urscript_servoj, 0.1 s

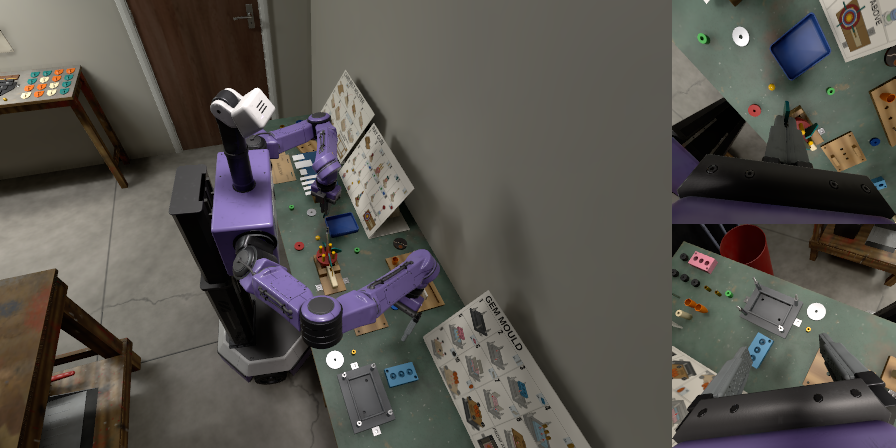R joints 131 55 43 98 -22 -141 42, 433 -407 205, -40 -40 -83, -70 72 -1, 94. L joints 88 32 107 130 -34 -130 19, 309 52 216, 0 1 -100, 80 -60 0, 4. Torso joints 729. Base. Camera 177 -778 1171, 13 62 -78, 99 -16 4
servoj([2.2818, 0.9579, 0.7508, 1.7145, -0.3906, -2.4622, 0.7255]) # right
rq_move(0) # right
servoj([1.5402, 0.5597, 1.8603, 2.2766, -0.5974, -2.2626, 0.3353]) # left
rq_move(245) # left
set_torso([0.729])
set_base([0.000, 0.000, 0.0000])

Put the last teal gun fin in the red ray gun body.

servoj([2.2845, 0.9577, 0.7497, 1.7139, -0.3875, -2.4641, 0.7258]) # right
servoj([1.5103, 0.3207, 1.8687, 2.2128, -0.5956, -2.3102, 0.1964]) # left
rq_move(255) # left
set_base([0.000, 0.000, 0.0001])
